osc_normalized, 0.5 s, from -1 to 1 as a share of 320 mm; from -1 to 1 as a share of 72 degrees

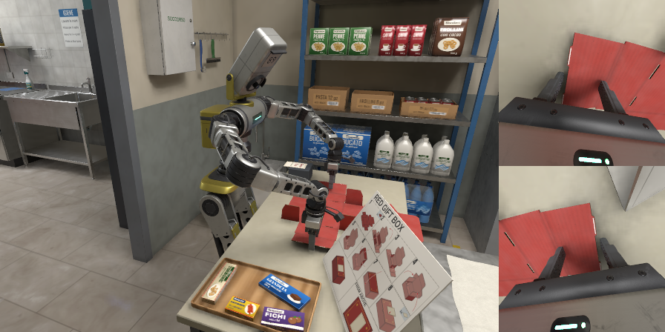R 418 -258 24, 0 10 -100, 0 -100 -10, 66. L 421 261 24, 0 -10 -99, -1 -99 10, 66. Base. Camera 543 -1261 700, -32 87 -36, 94 35 0

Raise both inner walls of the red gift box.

[0.002, 0.077, 0.108, -0.040, 0.003, -0.001, -0.21, 0.003, -0.073, 0.109, 0.040, -0.003, -0.003, -0.20, 0.000, 0.000, 0.000]
